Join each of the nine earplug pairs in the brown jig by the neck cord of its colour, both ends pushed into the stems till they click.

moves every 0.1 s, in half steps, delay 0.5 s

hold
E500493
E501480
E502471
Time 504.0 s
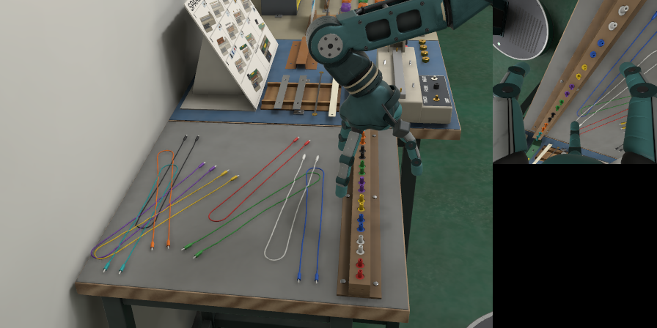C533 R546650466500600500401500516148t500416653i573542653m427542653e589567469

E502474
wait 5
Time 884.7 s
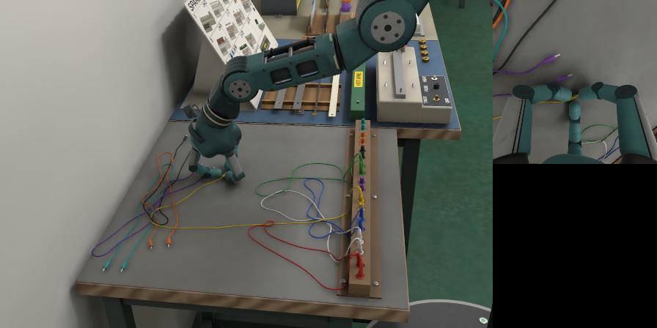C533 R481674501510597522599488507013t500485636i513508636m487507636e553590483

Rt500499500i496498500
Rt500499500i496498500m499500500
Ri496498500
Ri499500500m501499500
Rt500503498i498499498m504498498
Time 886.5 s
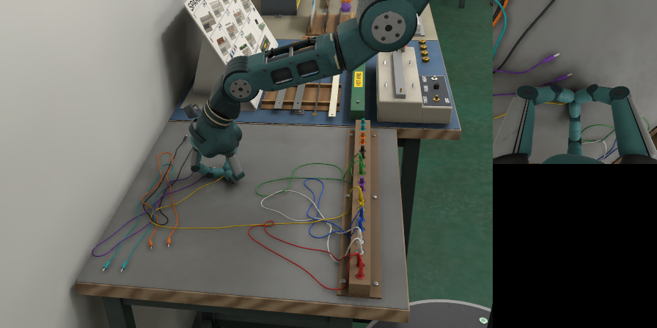C533 R481674501510597522599488507003t500490636i507504635m491505636e554590483

R479456506541418501500
R476468504550410496500
R476470502555412491500
R475472496556414485500
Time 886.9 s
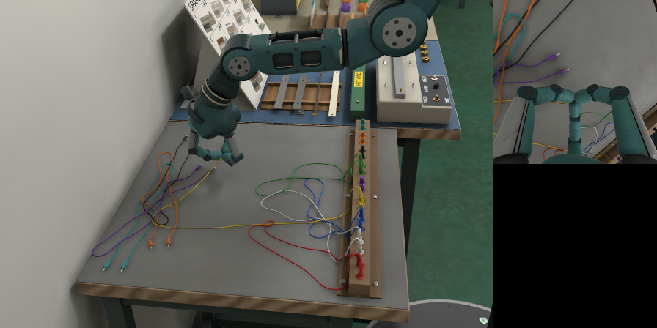C533 R481661501508597524599489512002t500490636i507504635m491505636e559592483

R476474488555414479500
R476476478550414473500
R476478467548412472500
R476480455546410472500
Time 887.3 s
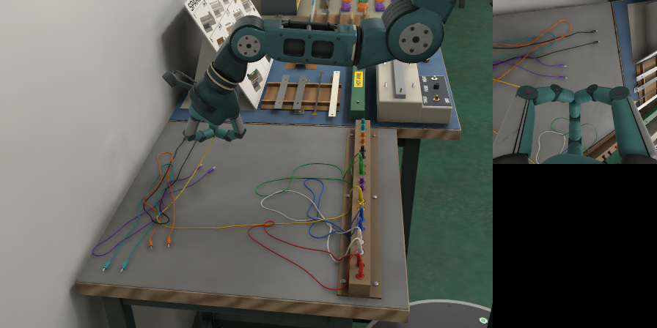C533 R476649503487586549578479558002t500490636i507504635m491505636e564594481

R479484445544410472500
R481488434543408477500
R484492428542408483500
R491498424546408484500
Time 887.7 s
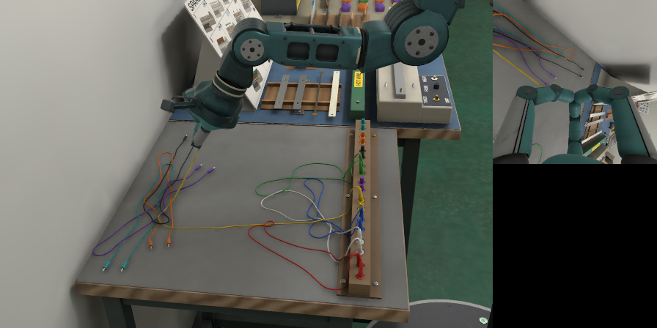C533 R471644501463568563533446578002t500490636i507504635m491505636e564595479

R500502425550410484500
R512508425552414481500
R524512427553414479500
R537518429553414475500
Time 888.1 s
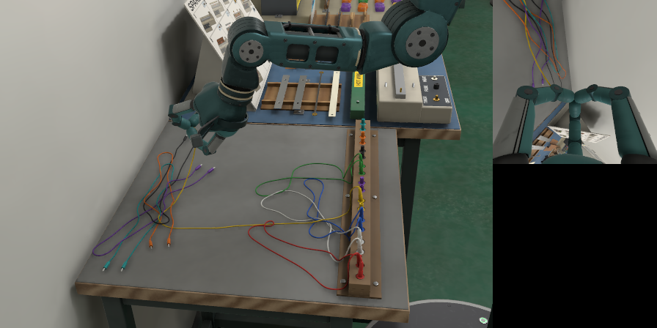C533 R465639488433558547465420549002t500490636i507504635m491505636e563594477

R546522434550414471500m507497494
R555528438545412468500
R564530445541410467500
R569528454539410467500
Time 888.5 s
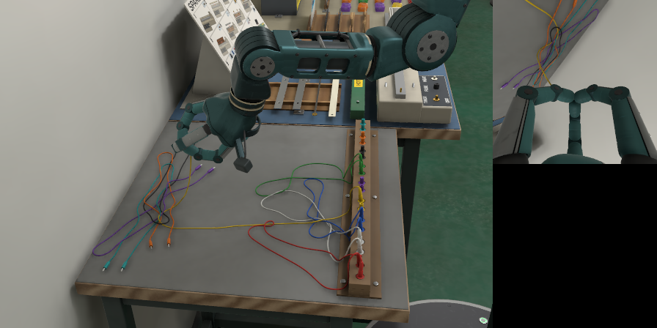C533 R465640471419556516442420485002t500490636i507504635m491505636e566595474

R571524464539408469500m508497495
R573520478542408471500
R573516490542410471500
R574512504543412468500
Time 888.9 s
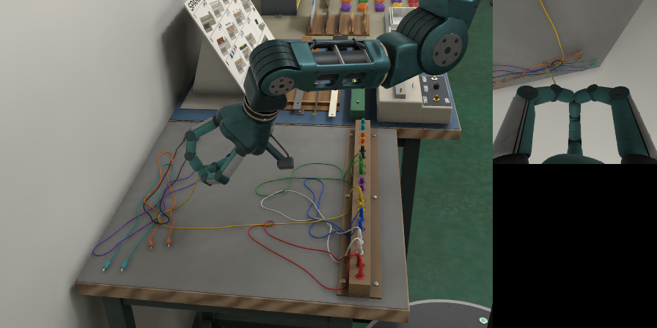C533 R475645456431572488459449425002t500490636i507504635m491505636e569596471

R576508516545412464500m507497494
R577504526544414460500
R576502532543418456500m507497494
R570502533537424453500m508497494
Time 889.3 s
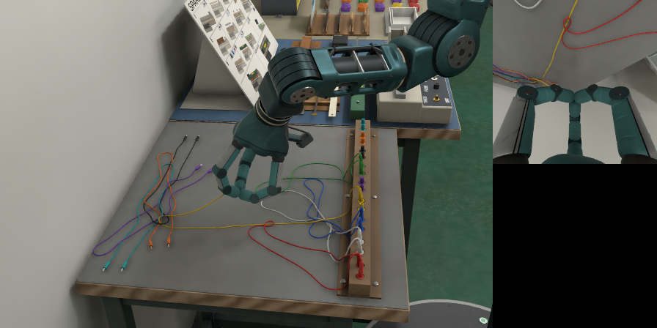C533 R491651447464590477513481403002t500490636i507504635m491505636e574597471

R562504530529434453500m508497494
R546512523518454463500m508497494
R527516514508474476500m508497494
R511512506504488489500m508497494
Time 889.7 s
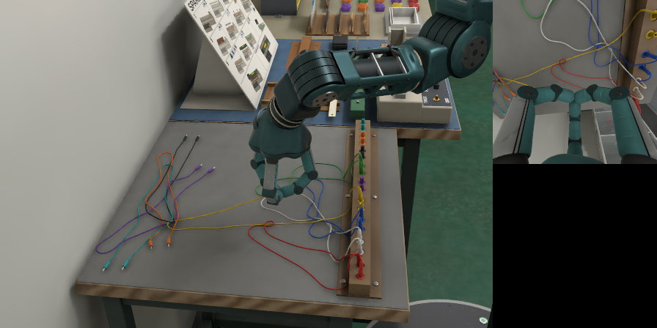C533 R509653451500600497569498428002t500490636i507504635m491505636e579598472

Rm508497494
Rm508497494
Rm508497494
Rm508497494
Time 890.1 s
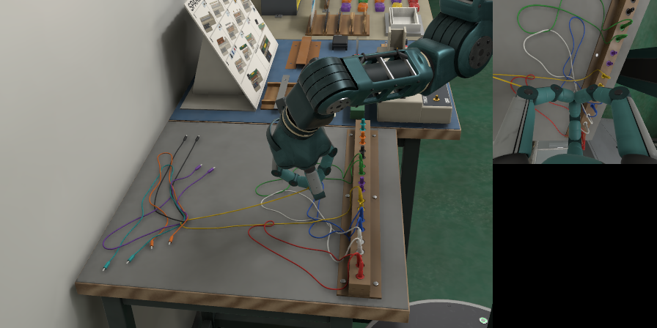C533 R523654458526593526593484466002t500490636i507504635m491505636e580598472

Rm508497494 B492500500
Rt500503498m508497494 B477500500
R506498499m508497494 B462500500
Rm508497494 B452500500
Rm508497494 B449500500
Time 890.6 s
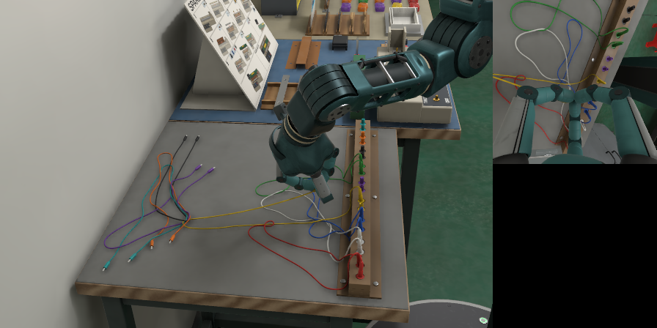C533 R524655458529591529594480471002t500490636i507504635m491505636e580598472

Rm508497494 B453500500
Ri495498497m508497494 B464500500
Rm508497494 B480500500
Rm508497494
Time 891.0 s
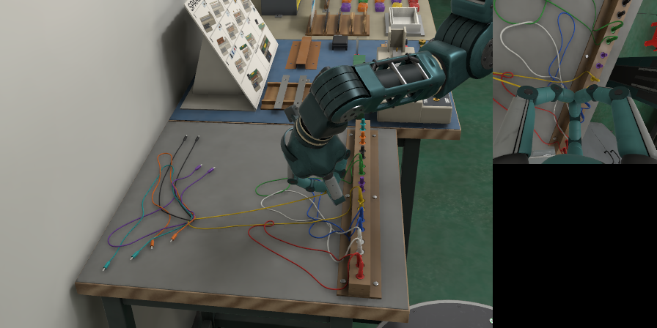C533 R529656458529591529593479471002t500490636i507504635m491505636e589598471

Rm508497493
Rm508497493
Rm508497493
Rm508497493
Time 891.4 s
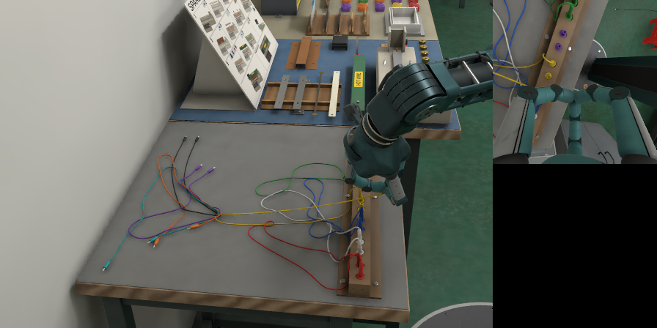C533 R554655454528592529594481471002t500490636i507504635m491505636e609598467

Rm508497493
Rm508497493
Rm508497493
Rm508497493
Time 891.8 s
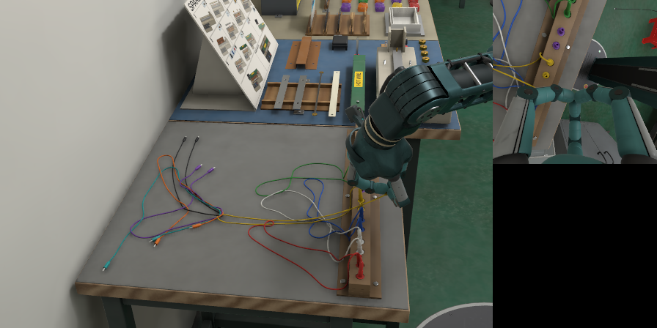C533 R554655454529591529593480471002t500490636i507504635m491505636e610598467

Rm508497493
R494502501m508497493
R479506506m508497493
R467510508m508497493
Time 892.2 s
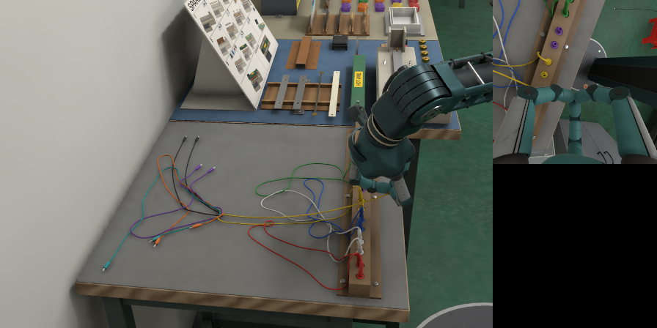C533 R555655453528591529594480471002t500490636i507504635m491505636e610598467

R463510506m509497493
R472508505m509497493
R486504502m509497493
Ri495497496m509498493
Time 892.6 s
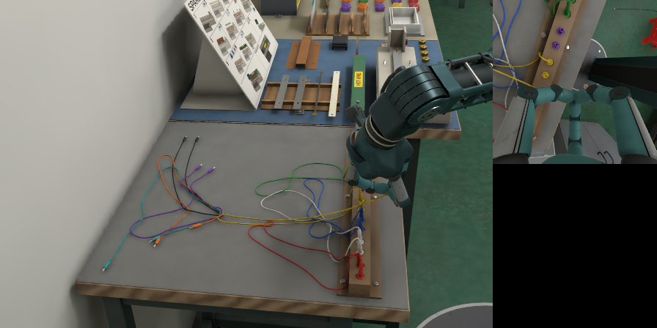C533 R554655454529591529594480471002t500490636i507504635m491505636e610598467

Rm509498493
Rm509498493
R500500500m509498493
R500502502m509498493
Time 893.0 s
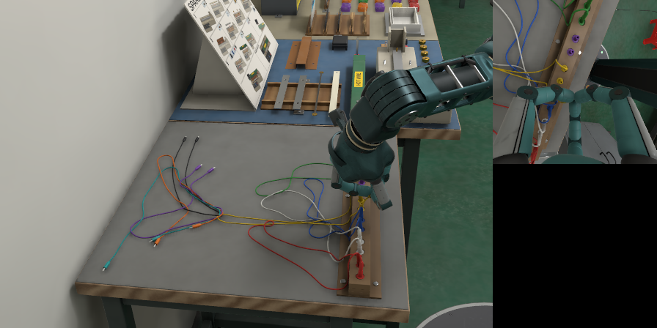C533 R547657455529591529593480471002t500490636i507504635m491505636e605597465

R498512512m509498493
R494524523m509498493
R494528525500498500500m509498493
R495526521t500503499m509498493
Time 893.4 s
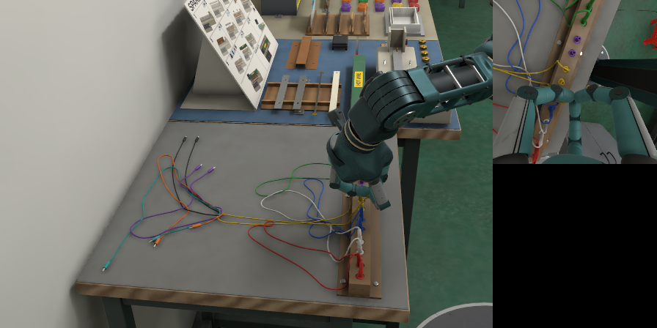C533 R547658455529591529594480471002t500490636i507504635m491505636e604597465

R498520512m509498493
R501514504500500500500m509498493
R502512500m509498493
R502514500t500502499m509498493
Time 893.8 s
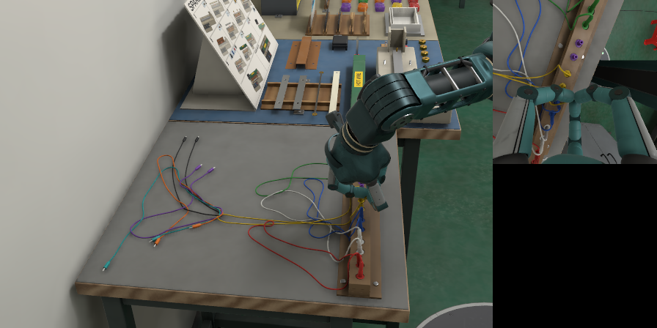C533 R546660458529591529593480471002t500490636i507504635m491505636e605597466

R502518500m509498493
R500518500m509498495
R499516496m508498495
R495506493i495497496m508498496
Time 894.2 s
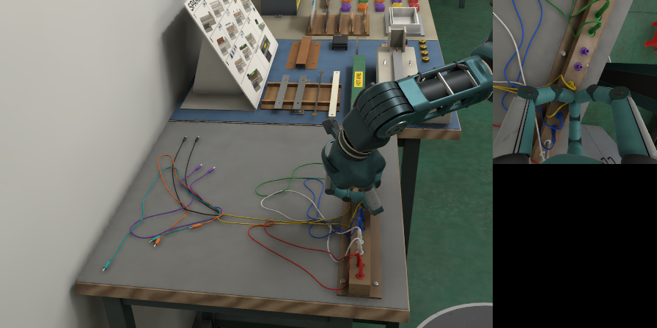C533 R545664461529591529594480472002t500491636i507504635m491505636e604597466

R492504489m508498495
R490502488m508498496
R487502484m508498496
R485500482i494496495m508498496
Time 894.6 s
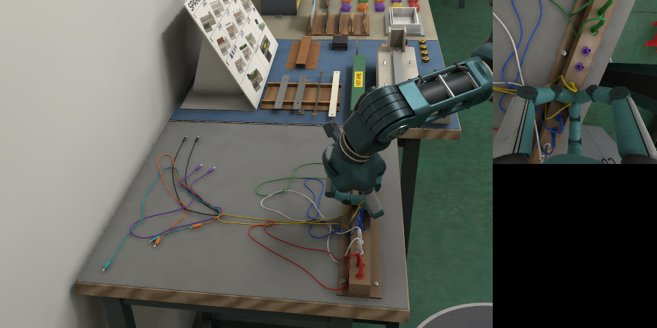C533 R546667461528591529594480472002t500490635i506504635m491505634e604597466

R485500482t500504498i495497496m506497497
hold
hold
Rt500507496i492495493m508495494
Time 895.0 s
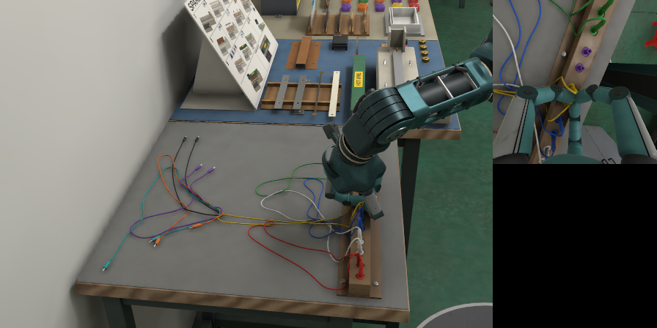C533 R546667461529591529594480471002t500490635i507504635m492505635e604597466

Rt500511492i486492487m514492488
Rt500515489i481489481m519489483
hold
R490498488
R494494491t500515489m519489482
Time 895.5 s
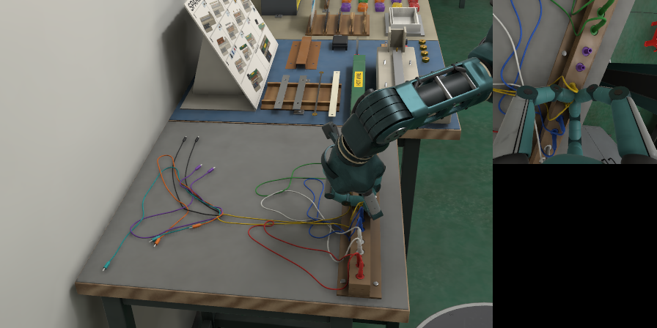C533 R545667461529591529594479471002t500490636i507504636m492505635e603597466

R497488494
R497480496
R497466494498500502500
R502462498495500505500
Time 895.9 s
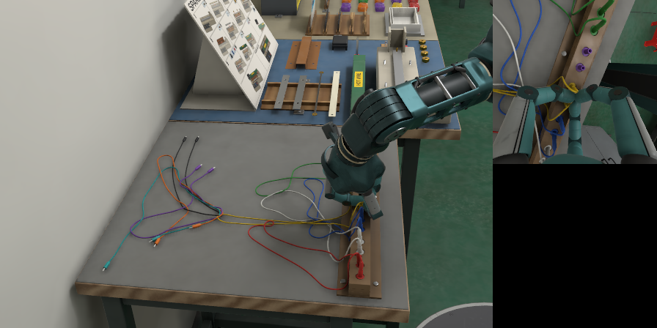C533 R545667461529591529594479471001t500491636i507504636m492505636e603597466

R500472500479500520500
R498486500461498537500
R498496498453498546500
R497498496453498546500
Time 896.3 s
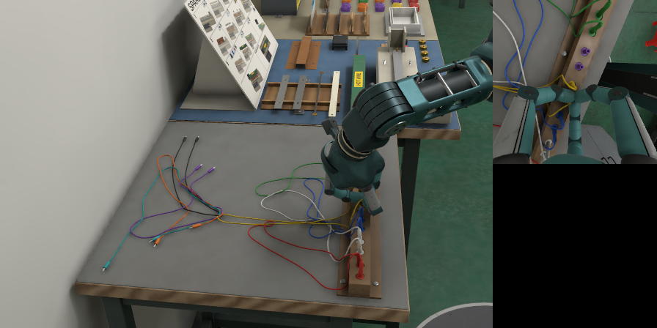C533 R545664460528592529594480472001t500491636i506504636m492505636e604597466

R497500496460498539500
R497502496472500529500
R498502498484500515500
R498500498495500505500
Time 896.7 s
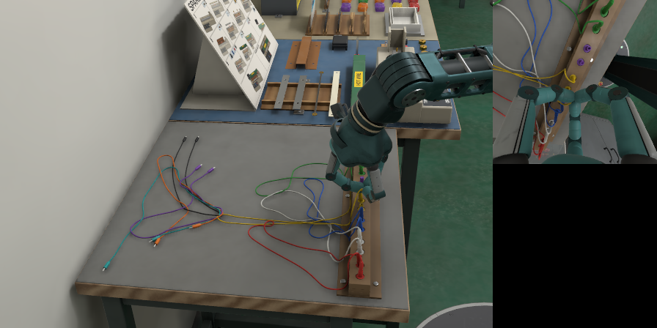C533 R544659459510599509597493475001t500491636i506504636m492505636e615599472

hold
hold
hold
hold
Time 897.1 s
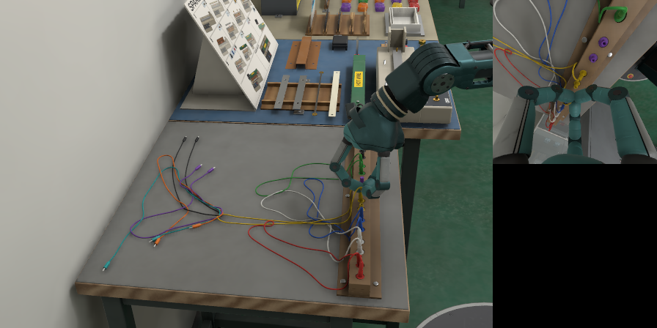C533 R543659458484597484596511475001t500491636i506504636m492505636e633599477

R502502500
hold
hold
hold
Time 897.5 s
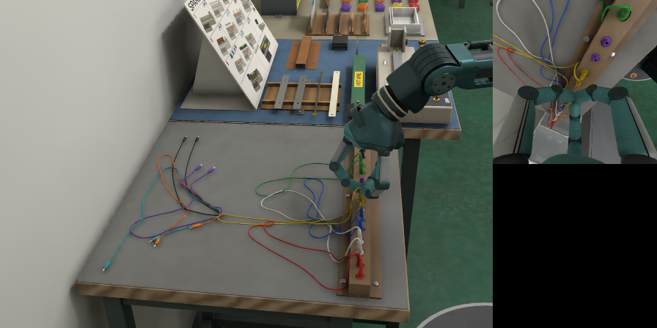C533 R543659458483597483596512475001t500491636i506504636m492505636e634598477

R502480500504500497500
R504462497509500490500
R505468491528502471500
R506486487547502454500
R507498483556502446500
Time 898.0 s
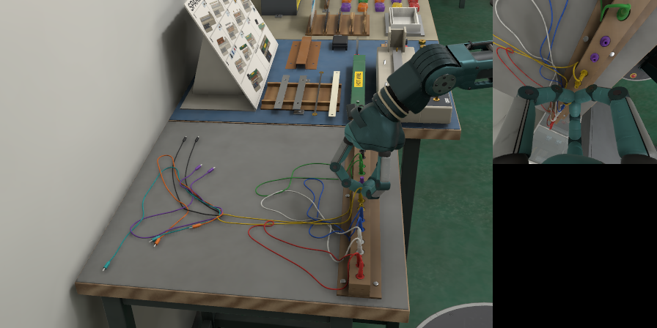C533 R543659458483597483596512475001t500491636i506504636m492505636e634598477

R508508485552502449500
R506518489535502466500
R505526495517502483500
R504520501
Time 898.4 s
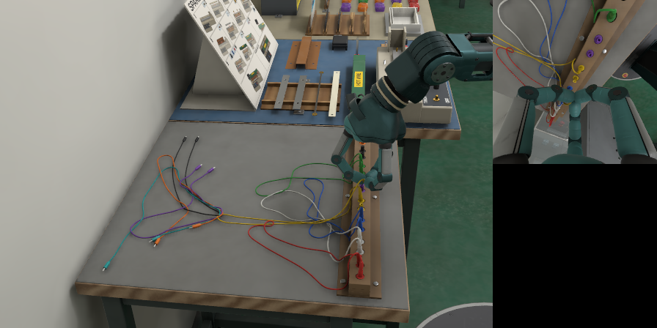C533 R544654458493599492597505476001t500491636i506504636m492505636e628599476

hold
hold
hold
hold
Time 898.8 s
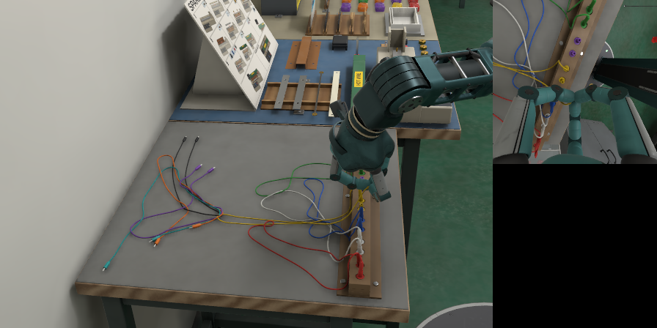C533 R547655455526593526594482472001t500491636i506504636m492505636e607598466

hold
R496514511t500514489i483490483m519489483
R490526524500498500500t500512491i486492487m516491487
R489528522t500510493i488493489m514492489
